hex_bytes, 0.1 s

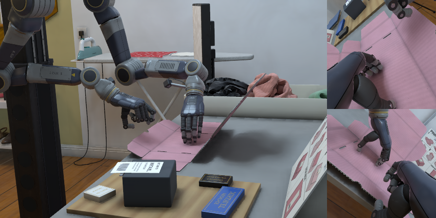R -93 407 1544, 24 97 -4, 95 -24 -20, 26, tips 16 18 106, 16 76 108, 6 43 74, -10 40 66, -21 39 60. L 68 449 1565, 1 100 -1, 24 1 97, 73, tips 16 -2 124, 21 -90 125, 4 -89 125, -13 -90 121, -27 -89 109. Base. Camera 1225, -1 22 98, 100 4 0

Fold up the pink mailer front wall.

800800800800800800B748008008008008008008008008008008008008008008007FA800803800800800311800800800800800800800800800800800800800800800800800800
